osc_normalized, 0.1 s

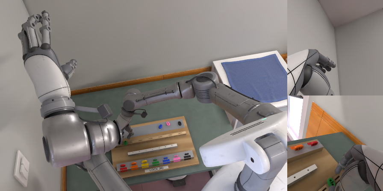R 658 -32 48, -16 1 -99, 8 100 -1, 17, tips 16 27 123, 18 74 124, 7 47 80, -11 44 71. L 504 147 852, 76 -62 -17, -35 -19 -92, 104, tips 9 10 133, 25 -112 135, 6 -113 135, -11 -113 131. Base. Camera -7 313 1235, 52 -39 -76, -66 -75 -8

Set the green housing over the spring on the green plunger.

[0.002, -0.003, 0.000, 0.009, 0.047, -0.233, 0.66, 0.000, 0.000, 0.000, 0.000, 0.000, 0.000, 0.000, 0.000, 0.000, 0.000, 0.000, 0.000, 0.000, -0.003, 0.000, 0.000, 0.000, 0.000, -1.00, 0.000, 0.000, 0.000, 0.000, 0.000, 0.000, 0.000, 0.000, 0.000, 0.000, 0.000, 0.000, 0.000, 0.000, 0.000]
